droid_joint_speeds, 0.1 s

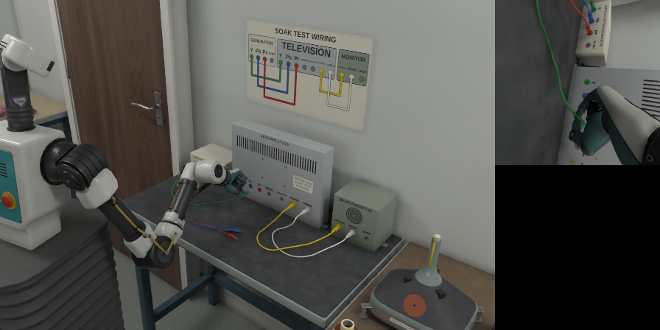R joints 19 20 109 7 -70 -45, 560 -389 854, 35 -61 -71, 83 55 -6, 0, tips 18 35 105, 19 55 108, 6 45 63, -10 43 56, -22 42 51. Torso joints 272. Base. Camera -752 -1034 1703, 81 39 -44, 44 -90 0

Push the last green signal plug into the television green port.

[0.15, 0.22, 0.04, 0.89, -0.27, -0.41, 1.00, -0.005, 0.031, -0.020, 0.001, -0.022, -0.021, 0.000, 0.000, 0.000, 0.000, 0.000, 0.000, 0.000, 0.000, 0.000, 0.000, 0.000, 0.000, 0.00]
